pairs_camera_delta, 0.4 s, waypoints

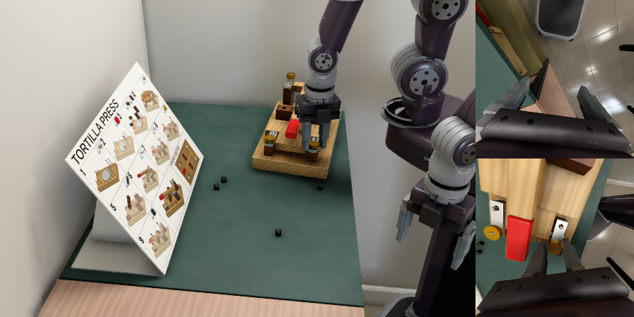R 184 -38 1225, 0 83 56, 98 -11 15, 32. L 347 159 921, 1 83 56, 73 38 -57, 94. Base. Camera 1602, -1 -83 -56

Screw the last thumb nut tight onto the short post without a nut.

R: position x=+0 y=+0 z=-1 rotation rx=+0.0 ry=+0.1 rz=+0.0 grip=-32 | L: position x=+0 y=+0 z=+0 rotation rx=+0.0 ry=+0.0 rz=+0.1 | base forward=+0 left=+0 turn_left=+0.0
